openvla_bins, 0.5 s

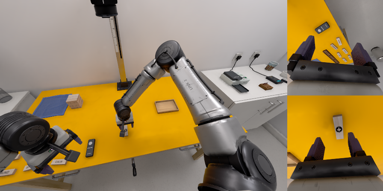R -108 188 648, 1 71 71, -98 15 -15, 60. L -279 202 359, 0 71 71, -50 61 -61, 94. Base. Camera 663, 0 -71 -71

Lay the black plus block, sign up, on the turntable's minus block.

121 142 137 129 131 129 163 128 128 128 128 128 128 255 128 128 128
